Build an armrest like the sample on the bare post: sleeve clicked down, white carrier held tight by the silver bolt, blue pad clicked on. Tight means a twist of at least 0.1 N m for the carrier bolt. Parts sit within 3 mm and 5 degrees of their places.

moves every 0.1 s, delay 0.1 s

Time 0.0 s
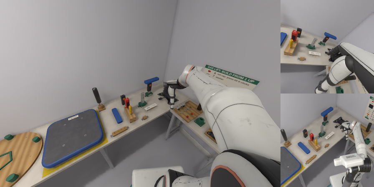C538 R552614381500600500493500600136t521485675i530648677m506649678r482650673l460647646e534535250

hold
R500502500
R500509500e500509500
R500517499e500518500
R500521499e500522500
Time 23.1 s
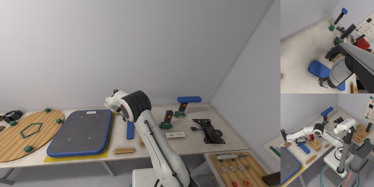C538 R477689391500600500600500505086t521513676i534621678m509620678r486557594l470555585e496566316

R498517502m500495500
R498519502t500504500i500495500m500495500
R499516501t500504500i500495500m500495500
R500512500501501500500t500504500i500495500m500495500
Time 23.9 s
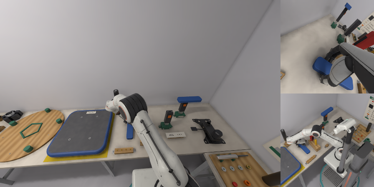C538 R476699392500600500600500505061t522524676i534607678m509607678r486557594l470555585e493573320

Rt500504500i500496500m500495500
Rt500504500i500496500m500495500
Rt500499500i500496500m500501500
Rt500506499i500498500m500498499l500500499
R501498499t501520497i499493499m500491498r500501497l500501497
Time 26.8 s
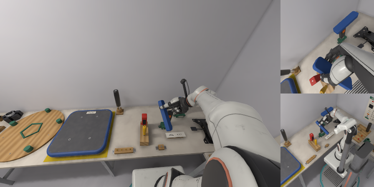C538 R547627372424562521560553560052t521529676i533602678m509602678r486561579l469560572e531536250

R535510491513500502500
R533511492513500502500
R531513493513500502500
R529515494514500502500
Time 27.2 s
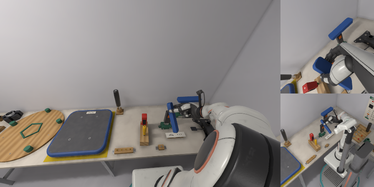C538 R562631369422553532558542570052t521529676i533602678m509602678r486561579l469560572e532535257

R526517496515501503500
R523519498515502503500
R520522501516502502500
R517525503517502503500
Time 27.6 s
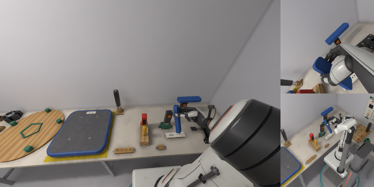C538 R572637368420543542557530577052t521529676i533602678m509602678r486561579l469560572e544535268

R512527505516502503500
R509528507516502503500
R506527508515502502500
R504524507512503502500
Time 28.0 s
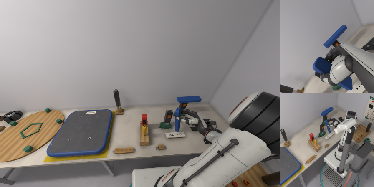C538 R578649372420525554558510581052t521529676i533602678m509602678r486561579l469560572e567542282

R502518505509503502500
R500512504507502501500
R500507502
hold
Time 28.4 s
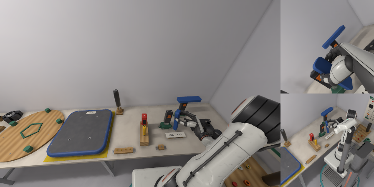C538 R580655374421517559560501580052t521529676i533602678m509602678r486561579l469560572e582552291

Rt504535491
hold
hold
R499499500
hold
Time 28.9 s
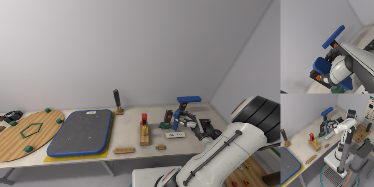C538 R580656375421516559560500580052t522529676i533602678m509602678r486561579l469560572e583553292

R497499500
hold
hold
hold
R499504501
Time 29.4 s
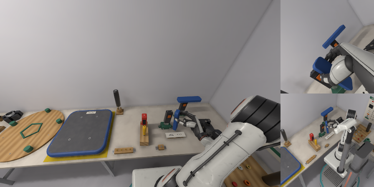C538 R579656375421517559560500580052t522529676i533602678m509602678r486561579l469560572e582553292

R498509502500500499500
R498513503
R499513502500501499500
R499512500
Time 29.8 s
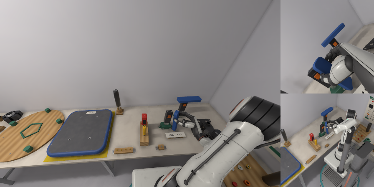C538 R579660376421517559560500580052t522529676i533602678m509602678r486561579l469560572e585555294

R499508500
R498506500
R498504500
R499503500
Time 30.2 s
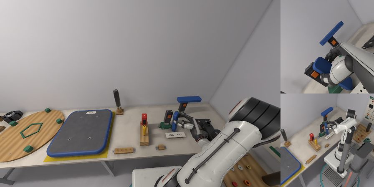C538 R578664376422518560561500579052t522529676i533602678m509602678r486561579l469560572e587558296

R499502500
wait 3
R499500500t502518497i499492499m499491498
Rt499500500i500499500m500499500
Rt500499500i500501500m500501500
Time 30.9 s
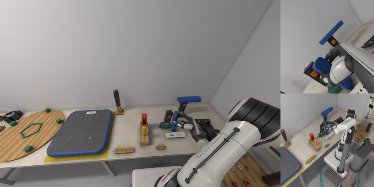C538 R578665376422518560561499579053t522529677i534602678m509602678r486561579l469560572e588559297

R500500499t500499500i500501500m500502500
Rt500499500i500502500m500502500
R501499498t500498500i500503500m500502500
R503499497t499494500i500508500m500507500r500498505l501498504
R506498495t499495500i500506500l500498504
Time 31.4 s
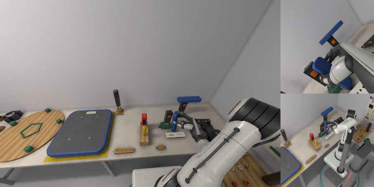C538 R578665376422518560561500579059t522525677i534606678m509605678r486561579l469559572e588559297

R510497492t500497500r500497510l501497508
R514496489r500499506l500499505
R519495485499499498500r500500505l500500505
R523495482499498496500r500500503l500500502
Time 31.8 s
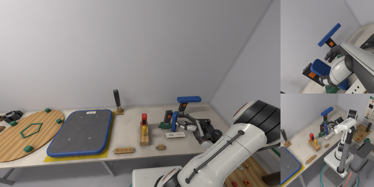C538 R582664373422518560561500579069t522521677i534611678m509611678r486558588l469556580e590559294

R521499483497495489500t500501500r500500503l501500502
R517503486495493482500l501500502
R511506490494492477500r500499502l501500502
R506509493493491476500l500499502
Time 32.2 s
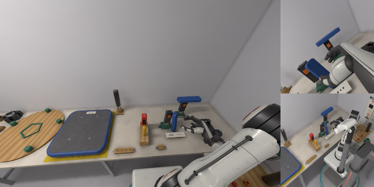C538 R592665365423536553554493584068t522522677i534611678m509611678r486558592l469557583e589556287

R503510495493491477500r500499502
R501510496494491477500l500499501
R500511497494491477500
R499512497493491476500l501500500
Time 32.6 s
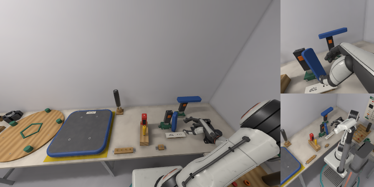C538 R594672362435566538538485591068t522522677i534611678m509611678r486557594l469555585e582550284

R498512497493491476500
R497512497493490477500
R497513497493490478500
R498513497493490477500
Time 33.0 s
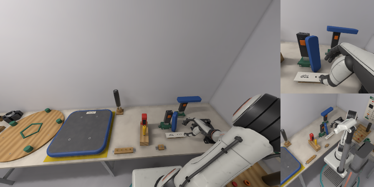C538 R595679360458588522519485597068t522522677i534611678m509611678r486557594l470555585e573545284

R498513496493490478500
R497513496493491479500
R498511497494492482500
R498508498495493485500
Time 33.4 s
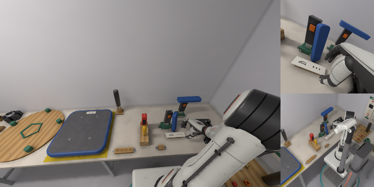C538 R596686358486599508501492600068t522522677i534611678m509611678r486557594l470555585e565542284

R499505498497495490500
R499504498498497494500
R500502499499498497500
hold
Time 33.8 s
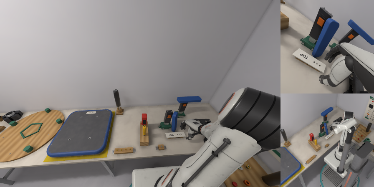C538 R597688357499600503494497600068t522522677i534611678m509611678r486557594l470555585e561540284

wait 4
R500500500
hold
hold
hold
R498504502t500505500i500495500m500494500
